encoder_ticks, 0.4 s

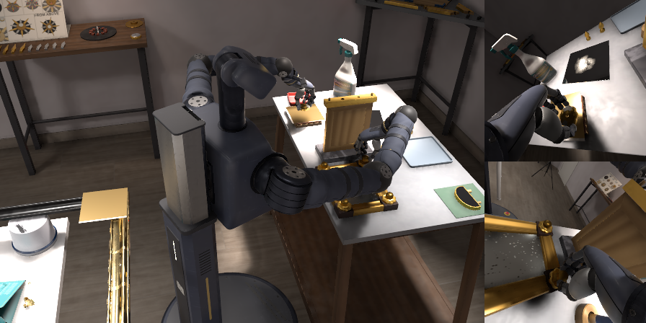R joints 71 6 -52 45 88 -96 -81, 603 -22 807, 0 0 -100, -43 90 0, 18, tips 16 32 123, 21 65 125, 4 64 125, -12 60 121, -27 63 109. L joints 93 63 -96 98 67 -57 42, 608 337 850, 0 0 -100, -100 1 0, 40, tips 16 -20 124, 21 -74 125, 4 -75 125, -12 -69 122, -28 -71 109. Torso joints 556. Base. Camera -561 -975 1887, 44 67 -60, 83 -56 -2
2858,2117,1462,2563,3047,954,1126,18,16,32,123,21,65,125,4,64,125,-12,60,121,-27,63,109,3109,2767,955,3160,2814,1399,2523,40,16,-20,124,21,-74,125,4,-75,125,-12,-69,122,-28,-71,109,556,0,0,2048

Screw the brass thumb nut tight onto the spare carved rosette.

2855,2123,1463,2573,3047,953,1128,3,17,42,120,21,57,123,4,63,124,-12,60,121,-27,63,109,3109,2767,955,3161,2814,1399,2524,25,17,-35,121,21,-65,124,5,-71,124,-12,-69,122,-28,-71,109,556,0,0,2048
